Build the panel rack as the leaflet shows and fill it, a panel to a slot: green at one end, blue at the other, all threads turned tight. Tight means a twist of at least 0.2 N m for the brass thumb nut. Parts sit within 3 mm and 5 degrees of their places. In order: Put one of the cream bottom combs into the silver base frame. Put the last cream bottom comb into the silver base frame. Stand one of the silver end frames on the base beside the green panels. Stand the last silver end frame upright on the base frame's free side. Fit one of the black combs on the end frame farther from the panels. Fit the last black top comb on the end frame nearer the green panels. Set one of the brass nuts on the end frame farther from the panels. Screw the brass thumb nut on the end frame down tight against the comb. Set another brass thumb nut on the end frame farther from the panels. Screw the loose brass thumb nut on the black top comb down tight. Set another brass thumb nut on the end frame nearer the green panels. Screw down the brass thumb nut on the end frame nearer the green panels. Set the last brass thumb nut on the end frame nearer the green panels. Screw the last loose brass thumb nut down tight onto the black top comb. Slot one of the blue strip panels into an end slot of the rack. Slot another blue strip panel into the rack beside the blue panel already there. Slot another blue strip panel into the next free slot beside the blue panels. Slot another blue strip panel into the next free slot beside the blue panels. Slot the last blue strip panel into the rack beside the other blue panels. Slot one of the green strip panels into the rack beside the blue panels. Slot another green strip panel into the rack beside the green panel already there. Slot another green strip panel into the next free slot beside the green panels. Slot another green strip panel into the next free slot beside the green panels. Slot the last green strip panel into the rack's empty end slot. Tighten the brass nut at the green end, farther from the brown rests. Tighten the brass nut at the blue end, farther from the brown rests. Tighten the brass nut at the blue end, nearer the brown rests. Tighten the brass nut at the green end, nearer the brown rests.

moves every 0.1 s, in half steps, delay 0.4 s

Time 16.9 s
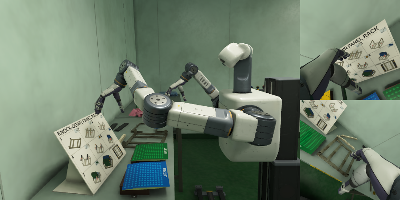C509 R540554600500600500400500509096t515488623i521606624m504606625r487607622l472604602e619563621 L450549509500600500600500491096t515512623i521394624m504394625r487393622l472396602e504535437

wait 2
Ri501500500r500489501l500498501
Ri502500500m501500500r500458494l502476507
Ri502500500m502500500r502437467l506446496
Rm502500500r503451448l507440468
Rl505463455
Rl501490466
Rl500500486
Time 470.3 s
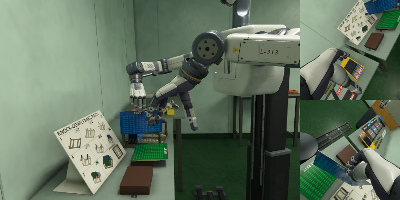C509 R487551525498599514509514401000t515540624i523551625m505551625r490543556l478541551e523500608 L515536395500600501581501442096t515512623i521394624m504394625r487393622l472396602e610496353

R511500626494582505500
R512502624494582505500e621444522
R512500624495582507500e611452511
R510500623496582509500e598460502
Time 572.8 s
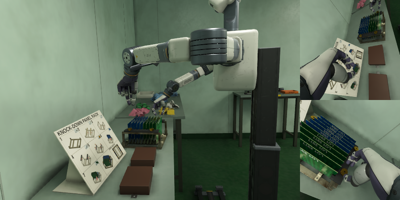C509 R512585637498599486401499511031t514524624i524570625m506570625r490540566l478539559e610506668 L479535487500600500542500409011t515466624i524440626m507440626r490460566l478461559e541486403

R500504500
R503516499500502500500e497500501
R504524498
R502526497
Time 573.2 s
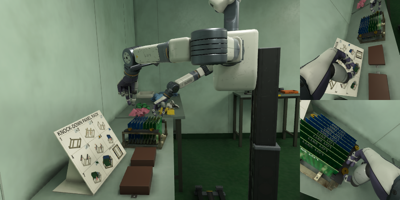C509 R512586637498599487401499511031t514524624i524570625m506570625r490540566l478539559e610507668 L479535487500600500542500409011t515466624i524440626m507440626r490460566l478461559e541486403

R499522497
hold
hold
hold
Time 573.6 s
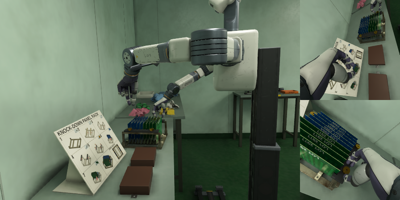C509 R513589636497599487401499511031t514524624i524570625m506570625r490540566l478539559e609508668 L479535487500600500542500409011t515466624i524440626m507440626r490460566l478461559e541486403

Rt501505500i500496500m500495500
R501500498
R499500497i500496500m500495500
Rt500499500i500495500m500495500
Rm500495500
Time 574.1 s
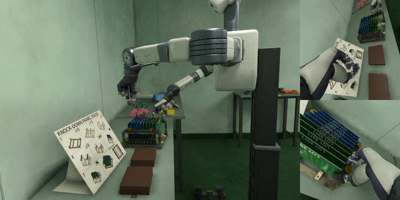C509 R513591636497599487401499511031t514524624i524569625m506570625r490540566l478539559e609509668 L479535487500600500542500409011t515466624i524440626m507440626r490460566l478461559e541486403

R499500497t500501500i499500500m500499500
Rt502519495i499494498m500493496r500500499l501501499
Rt504535486i498486494m499486492r500500497l501500497
R500500500500502500500t506543478i497480491m499479489l501500497
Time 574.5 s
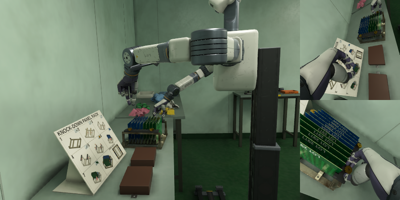C509 R513591636497599487401499511023t515526624i524564625m506564626r490540566l478539559e609509668 L479535487500600500542500409011t515466624i524440626m507440626r490460566l478461559e541486403

R499500504500506500500t505538482i497482493m499480491r500500497l501500497
R498498506498514499500t504531487i497486495m500483493r500500497l501501497
R498498506499522497500t501528489i498489496m501484493r500500497
R499500504499534494500t501530487i498488496m502482492r500500497l500500498
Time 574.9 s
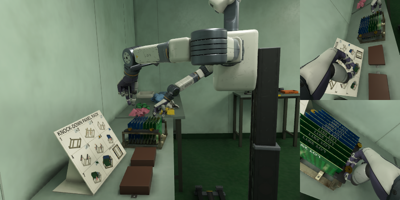C509 R513591636497599487401499512018t515530623i524562624m505564625r490540564l479539558e609509667 L479535487500600500542500409011t515466624i524440626m507440626r490460566l478461559e541486403

R501500506499546494500t502535484i498486494m501480490r500500497l500500498
R501500506499548494500t504538481i497485494m500478489l500500498
R501500506499544494500m498477488r500501498l500501498
R501500506501530496500t506537482i497486494
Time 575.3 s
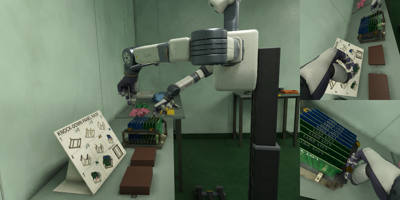C509 R513591636497599486403500523016t516531624i523560624m505564625r490540560l479540554e609510667 L479535487500600500542500409011t515466624i524440626m507440626r490460566l478461559e541486403

Rt508535483i498488495m493478489r499501499l500501499
Rt510533485i498490496m493480491r499501499
Rt511531487i498492497m495479490l500501500
Rt510530488i498493497r500502499
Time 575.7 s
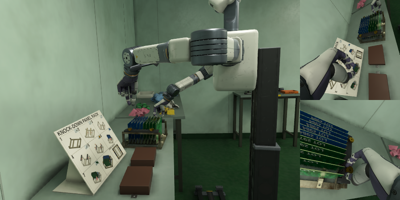C509 R512591636496599486414504551016t511531623i523558624m512565625r491541557l479540552e607515666 L479536487500600500542500409011t515466624i524440626m507440626r490460566l478461559e541486403

R503500507499510497500i498492497
R503500507499526494500t507530488m498480491
R503500507499528494500
R503500507501518496500
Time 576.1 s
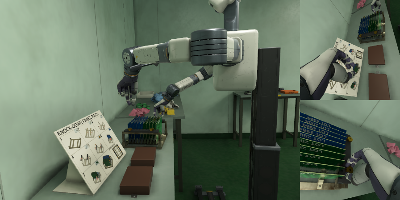C509 R512591636496599487415504553016t513531623i524558624m506565626r490542556l478541551e606516665 L479536487500600500542500409011t515466624i524440626m507440626r490460566l478461559e541486403

hold
Rt508531487i498491496m501479490
hold
R504500505500500500500
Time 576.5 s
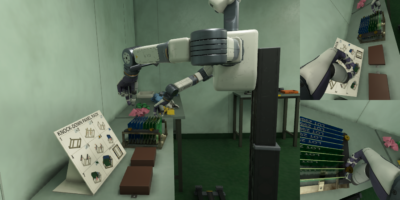C509 R512591636497599486423506564016t514531624i524559624m504565626r490543556l478542551e605517664 L479536487500600500542500409011t515466624i524440626m507440626r490460566l478461559e541486403

R502500504500492500500
R502500501500482500500t507532485i497490496m499478489
R503500499501478503500
R502500497501480503500
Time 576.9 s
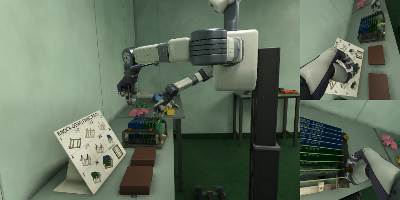C509 R512591636497599487424506565016t514531624i524559624m506565626r490543556l478542551e604518664 L479536487500600500542500409011t515466624i524440626m507440626r490460566l478461559e541486403

Rt506534484i498488496m495477489
R501500498500494500500t506535484
Rt506535483i498488495
Rm502478489
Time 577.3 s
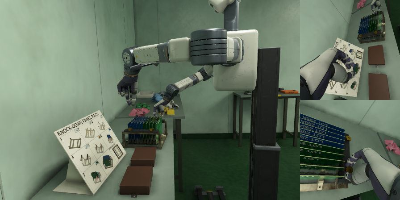C509 R512591636497599487417505556016t516531624i524559624m510565625r490543556l478542551e606517665 L479536487500600500542500409011t515466624i524440626m507440626r490460566l478461559e541486403

Rt497521489i498489495m503480491
Rt496516493i498488496m501482492
Rt496512495i498491497m499485494r500500501
Rt493498501i499501500m501495497r500500503l500499501
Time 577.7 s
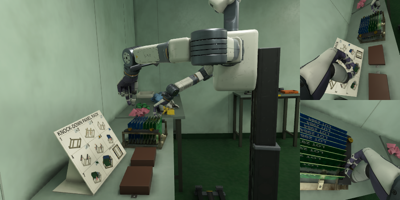C509 R512591636496599487415504553000t524546619i523555623m502562625r490543556l478542551e606516665 L479536487500600500542500409011t515466624i524440626m507440626r490460566l478461559e541486403

Rt490482505i501511502m501505500r500499505l501498505
Rt490477505i501513501m501508500r500498508l501498508
Rt488473505i500510501m501508500r500498506
Rt489475503r500498503
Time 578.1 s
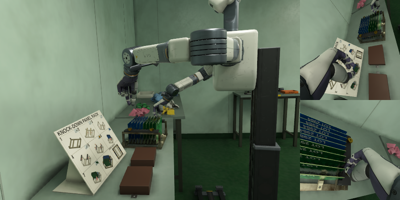C509 R511591636496599487415504553000t525547619i523556624m506562625r490543557l478542551e606516665 L478536487500600500542500409011t515466624i524440626m507440626r490460566l478461559e541486403

Rt494489501m500501500r500500502l500500501
Rt501501500r500500501
Rt503506500
hold
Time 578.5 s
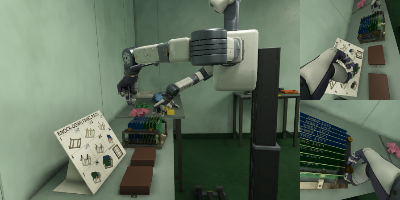C509 R513591636497599487415504553030t515524624i524569625m507570625r490541565l479539559e606516665 L479535487500600500542500409011t515466624i524440626m507440626r490460566l478461559e541486403

hold
R501498498
hold
hold
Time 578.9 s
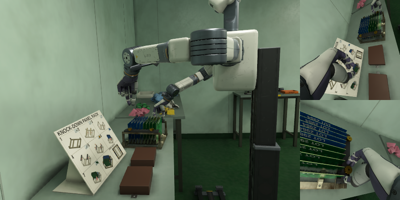C509 R513591636497599487415505553033t514522624i523569625m507570625r490540566l479539559e606516665 L479536487500600500542500409011t515466624i524440626m507440626r490460566l478461559e541486403

hold
R501500498
hold
R500500500500494500500
R501502503499468504500e509478508
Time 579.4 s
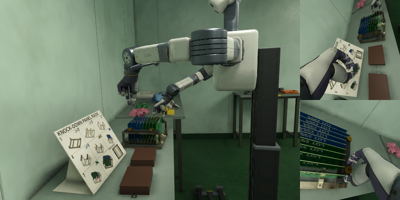C509 R513591636497599487415505553031t515523624i523569625m507570625r490540566l479539559e606516665 L479535487500600500542500409011t515466624i524440626m507440626r490460566l478461559e541486403

R502504504500440507500
R504504505500426510500
R501500503502430511500
R499500502502456508500
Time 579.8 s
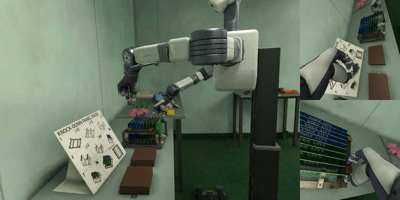C509 R513591636497599487413504550031t515523624i523569625m507570625r490540566l479539559e606516665 L479535487500600500542500409011t515466624i524440626m507440626r490460566l478461559e541486403

hold
R500500500
hold
hold
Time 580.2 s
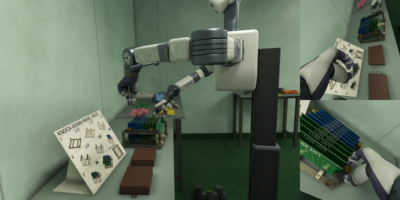C509 R513592636497599486400498506031t515523624i523569625m507570625r490540566l479539559e609509668 L479535487500600500542500409011t515466624i524440626m507440626r490460566l478461559e541486403

hold
hold
hold
hold
Rt500507500i500496500m500494500
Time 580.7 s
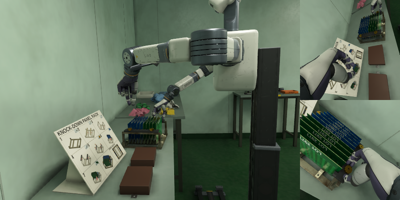C509 R513592636497599486400497503031t515523624i523569625m507570625r490540566l479539559e609508668 L479535487500600500542500409011t515466624i524440626m507440626r490460566l478461559e541486403

Rt500510500m500491500
Rt500504500i500495500m500495500
R498500499t500499500i500495500m500501500
Ri500495500
R499502497t501511497i500497499m499494498
Rt503528490i499490496m499486495r500500497l500500498
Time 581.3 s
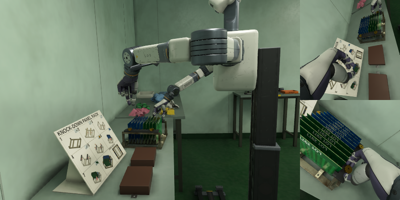C509 R513592636497599486400497503023t515528625i523567625m507565625r490540566l479539559e609508668 L479535487500600500542500409011t515466624i524440626m507440626r490460566l478461559e541486403

Rt503531489i498489496m499486495l501500497
R499500502500502500500t503531488i498488495m500486494r500500497
R499500504500504500500t503532487i498487495m500484493r500500497l501501497
R499500504499510497500r500500497
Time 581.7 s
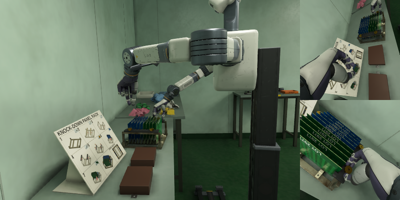C509 R513592636497599486400497503022t515527625i524563626m506565625r490540566l479539559e609509668 L479535487500600500542500409011t515466624i524440626m507440626r490460566l478461559e541486403

R501500506499516497500r500500497l500500498
R499500504499526497500r500500497l500500498
R499500504501534496500
R499500502499538494500t505533486i497487495r500501498l500501498
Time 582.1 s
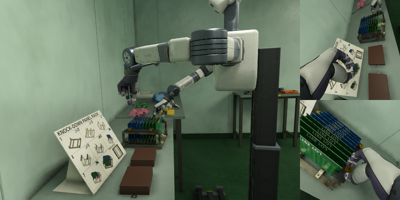C509 R513592636497599486400497504018t515530624i524563625m507564625r490540562l479540556e609509668 L479535487500600500542500409011t515466624i524440626m507440626r490460566l478461559e541486403

R499500502499534494500t507535484i497485495m498482492l500501498
R499500504499522497500t509537482i497485494m498481491r499501498
R499500504t511540479i497483493m498479489r499501499l500501499
Rt512541479m499478489
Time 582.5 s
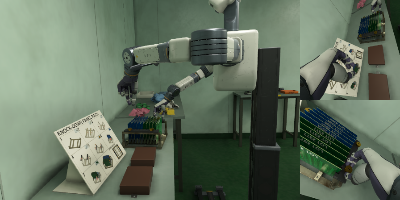C509 R513592637497599486402500520018t513530624i524562625m507564625r490540558l479540553e609511667 L479535487500600500542500409011t515466624i524440626m507440626r490460566l478461559e541486403

Rt512540479i496483493m501479490r500502499
Rt511538480i495481492m505486493
R496498502500504500500t510536482m505488494
R496498502499512497500t509534484i495481493m504488495
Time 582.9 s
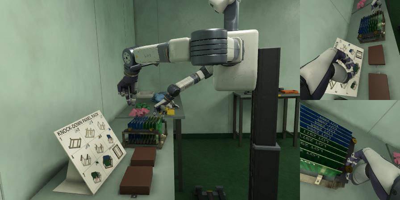C509 R513592637497599486407502535016t511531624i525561624m504564625r490541557l478541551e609513666 L479535487500600500542500409011t515466624i524440626m507440626r490460566l478461559e541486403

R497500501499514497500t508533485i495482493m503489495
Rt508531486m502490496
R497500501t508529488i496483494m501491496
Rt506528488m500493497
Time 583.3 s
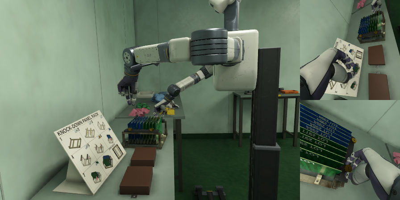C509 R513592637497599486407502536014t513532624i526563625m503559623r490543556l478542551e609513666 L479535487500600500542500409011t515466624i524440626m507440626r490460566l478461559e541486403

Rt505527489i497483494m500494497
R497498501500498500500t505526490i496484494m500494498
R497500501501490503500t505527490i496483494
R497500501501480503500t506529488i497482493m500493497
R499500502501476503500t506531487
R499498502501480503500t505532486i498481493m500493497
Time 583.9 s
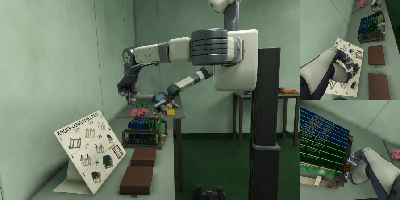C509 R513592638497599486409503542016t515531624i525565625m506559623r490543556l478542551e608514666 L479535487500600500542500409011t515466624i524440626m507440626r490460566l478461559e541486403

R497498501499486502500t504534484i497479492m500492496
R498498499t503532485i497480492m500493497
R498498499500498500500t501527489i498483494m500497499
Rt502531487i498480493m500495498
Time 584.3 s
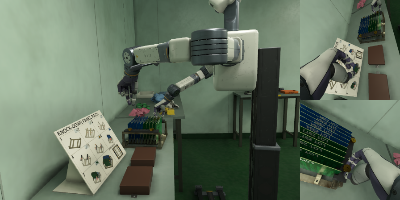C509 R513592638497599487406502533016t517531624i523565625m506558623r490543556l478542551e609513667 L479535487500600500542500409011t515466624i524440626m507440626r490460566l478461559e541486403

Rt502535483i498478491m500492496
Rt501519493i499488496m500496498
Rt500499500i500499500m499500500
Rt500498500i500502500m500502500
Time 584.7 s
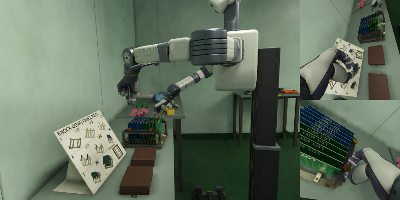C509 R513592638497599486404501527016t518531624i522566625m506558623r490543556l478542551e609512667 L479535487500600500542500409011t515466624i524440626m507440626r490460566l478461559e541486403

Rt500497500i499504500m500505500
R500500500t499495500i500507500m501509501r500499502l500499501
Rt498495500i501504500m500510502r500497503l500500503
Rt498497500i501500500m500506501r500499505l500499504
Rm500502501r500499503
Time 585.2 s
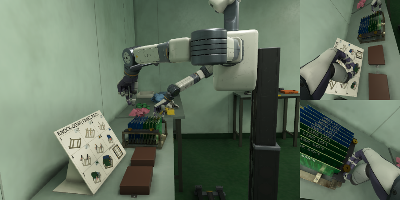C509 R513592638497599486404501527021t518528624i523567625m506560623r490543556l478542551e609512667 L479535487500600500542500409011t515466624i524440626m507440626r490460566l478461559e541486403

Rr500500502l501498505
R500496500r500499505l501498503
R501478503t499501500l501499503e501480506
R501458506m500501500r500499503
